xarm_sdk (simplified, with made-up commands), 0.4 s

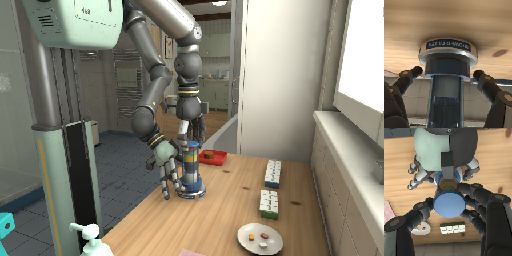R 518 -91 158, 1 1 -100, 0 100 1, 44, tips 0 -29 143, 23 22 145, 0 33 146, -23 23 145. L 513 -88 40, 70 -1 -71, 2 100 0, 83, tips 0 51 145, 23 -103 129, 0 -50 147, -23 -101 131. Base. Camera 773 -702 385, -36 90 -25, 93 38 0
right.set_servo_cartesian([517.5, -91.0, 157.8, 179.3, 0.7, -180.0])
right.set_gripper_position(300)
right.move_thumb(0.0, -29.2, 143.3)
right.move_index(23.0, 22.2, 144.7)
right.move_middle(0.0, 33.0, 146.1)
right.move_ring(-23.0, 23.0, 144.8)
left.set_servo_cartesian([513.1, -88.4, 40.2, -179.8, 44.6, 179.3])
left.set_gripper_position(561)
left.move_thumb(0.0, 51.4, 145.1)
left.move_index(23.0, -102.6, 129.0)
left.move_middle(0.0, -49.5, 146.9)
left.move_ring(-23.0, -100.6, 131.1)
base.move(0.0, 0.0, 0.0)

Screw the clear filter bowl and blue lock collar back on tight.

right.set_servo_cartesian([514.9, -92.4, 147.7, 179.8, 0.2, -179.9])
right.set_gripper_position(200)
right.move_thumb(0.0, 6.9, 126.9)
right.move_index(23.0, 7.6, 140.7)
right.move_middle(0.0, 7.1, 139.4)
right.move_ring(-23.0, 6.8, 140.0)
left.set_servo_cartesian([511.9, -94.5, 40.6, -180.3, 45.3, 197.8])
left.set_gripper_position(562)
left.move_thumb(0.0, 51.9, 145.0)
left.move_index(23.0, -102.7, 128.8)
left.move_middle(0.0, -49.3, 146.9)
left.move_ring(-23.0, -102.6, 129.1)
